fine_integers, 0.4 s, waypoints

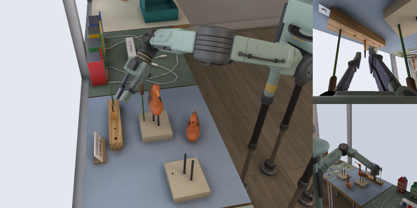R 704 -370 874, 77 21 -61, -26 97 1, 20. Camera 1057 379 1522, -43 -63 -65, -81 58 -3
70353,-36959,87373,-2851,22082,1503,2038

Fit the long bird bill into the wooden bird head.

75255,-35445,83424,-2550,21845,1353,2039
